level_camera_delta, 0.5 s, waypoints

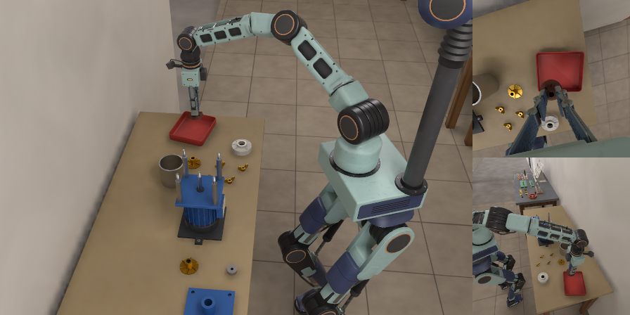R -154 1069 1479, 1 100 0, 9 0 100, 21. Base. Camera 1212, 0 66 75, 100 0 0

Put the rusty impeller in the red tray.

R496557526501500501488 B500500500
